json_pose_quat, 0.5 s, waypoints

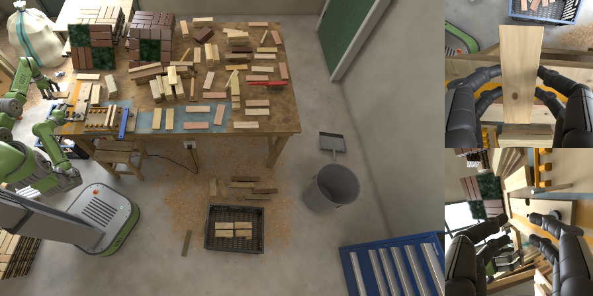R 459 236 889, 79 38 -48, -46 -16 -88, 28, tips 18 -22 147, 18 22 146, -18 22 147, -18 -22 147. L 514 461 836, -3 -2 -100, 85 53 -3, 43, tips 18 30 146, 18 -29 146, -18 -30 146, -18 30 146. Base. Camera 127 -971 2091, 40 20 -89, 47 -88 2
{"right": {"position": [0.459, 0.236, 0.889], "rotation": [0.440, -0.715, 0.478, -0.258], "gripper": 0.028, "thumb": [0.018, -0.022, 0.147], "index": [0.018, 0.022, 0.146], "middle": [-0.018, 0.022, 0.147], "ring": [-0.018, -0.022, 0.147]}, "left": {"position": [0.514, 0.461, 0.836], "rotation": [0.008, -0.487, -0.873, 0.014], "gripper": 0.043, "thumb": [0.018, 0.030, 0.146], "index": [0.018, -0.029, 0.146], "middle": [-0.018, -0.030, 0.146], "ring": [-0.018, 0.030, 0.146]}, "base": [0.000, 0.000, 0.000]}

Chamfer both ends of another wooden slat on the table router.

{"right": {"position": [0.455, 0.342, 0.881], "rotation": [0.569, -0.650, 0.381, -0.330], "middle": [-0.018, 0.022, 0.146]}, "left": {"position": [0.483, 0.448, 0.882], "rotation": [0.025, -0.500, -0.865, 0.046], "gripper": 0.028, "thumb": [0.018, 0.002, 0.135], "index": [0.018, 0.008, 0.129], "middle": [-0.018, 0.008, 0.130], "ring": [-0.018, -0.008, 0.130]}}
